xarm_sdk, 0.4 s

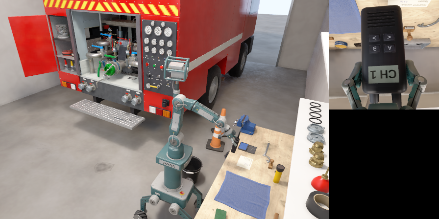R 519 4 1129, 69 0 -72, 0 100 0, 58. Base. Camera 645 -1514 2158, -39 79 -47, 90 45 1
arm.set_servo_cartesian([519.3, 3.7, 1129.1, 180.0, 43.8, -179.8])
arm.set_gripper_position(699)
base.move(0.0, 0.0, 0.0)

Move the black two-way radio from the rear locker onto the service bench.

arm.set_servo_cartesian([621.6, 1.9, 1105.4, 179.6, 47.4, -180.4])
arm.set_gripper_position(579)
base.move(0.1, 0.0, 0.0)
